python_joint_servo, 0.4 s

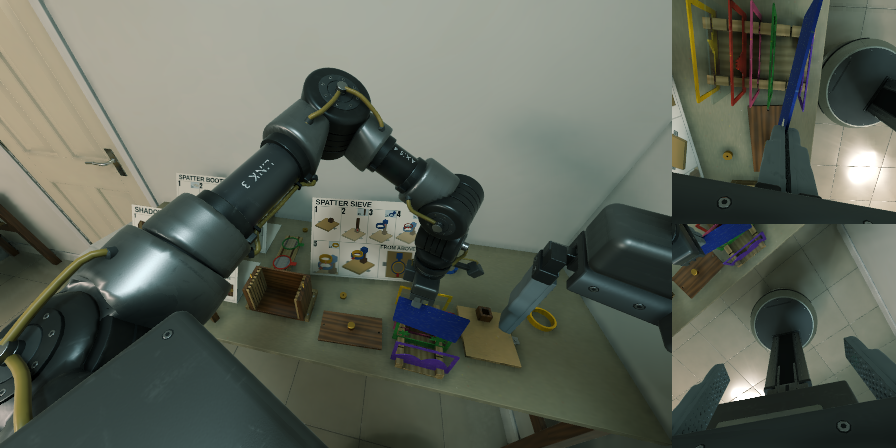R joints 142 16 -86 125 -70 50 -149, 309 -75 567, 0 0 -100, 0 -100 0, 110. L joints 108 8 -121 102 -58 12 105, 498 83 264, 0 0 -100, -98 -22 0, 1. Torso joints 873. Base. Head 36 40. Camera 119 48 779, 62 44 -64, 58 -81 0
right.servo_j([2.474, 0.274, -1.496, 2.181, -1.218, 0.875, -2.602])
right.gripper.move(0.110)
left.servo_j([1.885, 0.136, -2.118, 1.778, -1.017, 0.207, 1.835])
left.gripper.move(0.001)
torso.move(0.873)
base.move(0.000, 0.000, 0.000)
head.move(0.620, 0.701)

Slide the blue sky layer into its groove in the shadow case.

right.servo_j([2.474, 0.275, -1.496, 2.180, -1.218, 0.876, -2.604])
left.servo_j([1.960, 0.345, -2.220, 1.940, -0.972, 0.169, 1.028])
left.gripper.move(0.000)
